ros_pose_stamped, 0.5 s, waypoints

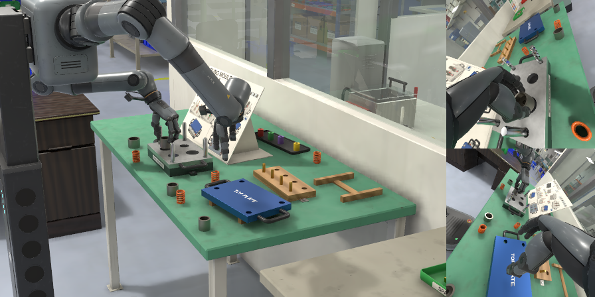R 418 -362 193, -1 0 -100, 26 96 0, 75, tips 17 1 124, 28 92 125, 6 92 124, -13 40 66. L 412 120 88, 0 -1 -100, -55 83 0, 33, tips 17 -21 123, 26 -70 125, 6 -71 124, -13 -42 57. Base. Camera -330 -2001 828, 39 86 -33, 91 -42 -1
right_pose: {position: {x: 0.4183, y: -0.3619, z: 0.1928}, orientation: {x: -0.134, y: -0.991, z: -0.002, w: 0.004}}
right_gripper: {position: 0.0746}
right_thumb: {thumb_x: 0.0172, thumb_y: 0.0011, thumb_z: 0.1236}
right_index: {index_x: 0.0277, index_y: 0.0921, index_z: 0.1248}
right_middle: {middle_x: 0.0056, middle_y: 0.0923, middle_z: 0.1244}
right_ring: {ring_x: -0.0131, ring_y: 0.0405, ring_z: 0.0663}
left_pose: {position: {x: 0.4123, y: 0.1197, z: 0.0875}, orientation: {x: 0.287, y: -0.958, z: 0.003, w: 0.001}}
left_gripper: {position: 0.0331}
left_thumb: {thumb_x: 0.0170, thumb_y: -0.0207, thumb_z: 0.1234}
left_index: {index_x: 0.0256, index_y: -0.0699, index_z: 0.1247}
left_middle: {middle_x: 0.0056, middle_y: -0.0708, middle_z: 0.1244}
left_ring: {ring_x: -0.0135, ring_y: -0.0422, ring_z: 0.0567}
base: {forward: 0.0000, left: 0.0000, turn_left: 0.000}

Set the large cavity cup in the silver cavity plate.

right_pose: {position: {x: 0.4181, y: -0.3619, z: 0.1929}, orientation: {x: -0.134, y: -0.991, z: -0.002, w: 0.004}}
right_gripper: {position: 0.0748}
right_thumb: {thumb_x: 0.0173, thumb_y: 0.0011, thumb_z: 0.1236}
right_index: {index_x: 0.0273, index_y: 0.0920, index_z: 0.1248}
right_middle: {middle_x: 0.0056, middle_y: 0.0926, middle_z: 0.1244}
right_ring: {ring_x: -0.0133, ring_y: 0.0404, ring_z: 0.0657}
left_pose: {position: {x: 0.4104, y: 0.1194, z: 0.0754}, orientation: {x: 0.287, y: -0.958, z: 0.003, w: -0.004}}
left_gripper: {position: 0.0184}
left_thumb: {thumb_x: 0.0188, thumb_y: -0.0448, thumb_z: 0.1170}
left_index: {index_x: 0.0246, index_y: -0.0579, index_z: 0.1216}
left_middle: {middle_x: 0.0056, middle_y: -0.0583, middle_z: 0.1200}
left_ring: {ring_x: -0.0133, ring_y: -0.0417, ring_z: 0.0571}
